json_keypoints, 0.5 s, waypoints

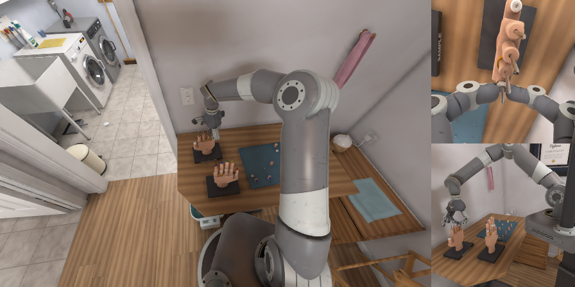R 533 393 195, 2 1 -100, 77 64 2, 7, tips 0 -17 158, 30 101 174, 0 13 160, -30 105 172. Base. Head 20 54. Camera 9 182 879, 55 20 -81, 34 -94 0
{"arm": {"points": [530.6, 391.2, 315.2, 522.3, 384.1, 194.9, 543.3, 401.7, 195.5], "thumb": [0.0, -17.3, 158.2], "index": [30.3, 100.9, 173.5], "middle": [0.0, 13.3, 160.2], "ring": [-30.3, 104.6, 172.5]}, "base": [0.0, 0.0, 0.000], "head": [0.350, 0.942]}

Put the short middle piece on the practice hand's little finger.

{"arm": {"points": [562.8, 326.7, 312.4, 550.0, 316.2, 192.0, 580.4, 340.1, 192.9], "thumb": [0.0, -22.0, 158.1], "index": [30.3, 121.1, 160.1], "middle": [0.0, 20.1, 160.2], "ring": [-30.3, 120.4, 160.9]}}
